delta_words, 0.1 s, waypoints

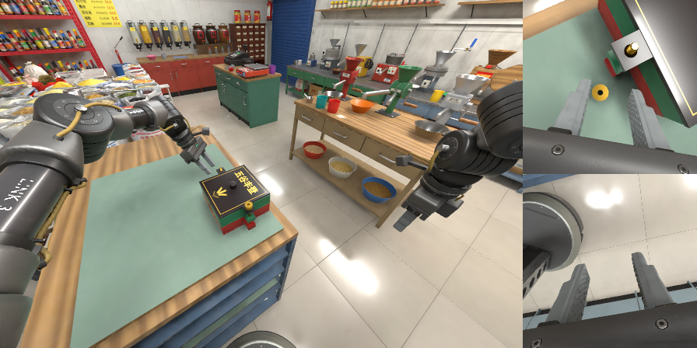R 366 381 253, 0 100 1, 84 -1 54, 46. L -212 455 556, 47 88 -6, -11 -1 -99, 39. Base. Camera 572, 0 66 75, 100 0 0

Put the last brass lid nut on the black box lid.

R up 1 near 1 ccw 1 L left 4 down 43 away 5 cw 1 tipright 3 B500500500
